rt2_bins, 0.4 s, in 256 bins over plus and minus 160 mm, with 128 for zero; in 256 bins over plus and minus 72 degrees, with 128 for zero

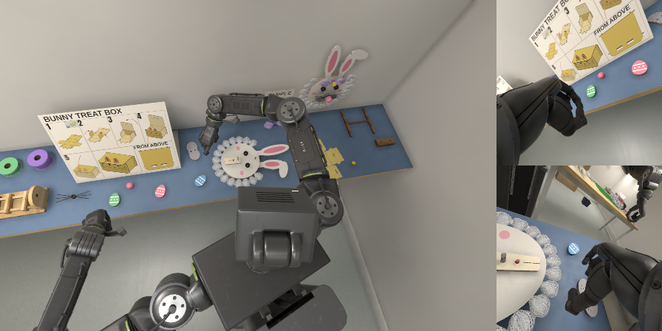R 522 -88 81, -2 1 -100, -53 85 2, 32, tips 12 8 91, 13 70 91, 5 37 62, -8 34 55, -18 33 50. L 394 349 150, 0 0 -100, -100 0 0, 0, tips 14 -34 89, 17 -43 91, 6 -37 57, -8 -35 51, -18 -34 46. Base. Camera 51 79 1019, 32 -25 -91, -50 -86 7

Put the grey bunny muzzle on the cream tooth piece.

0 152 148 119 127 128 101 152 128 128 128 128 128 128 128 128 128 128 128 128 128 128 128 128 128 128 128 128 128 255 128 128 128 128 128 128 128 128 128 128 128 128 128 128 128 128 128 128
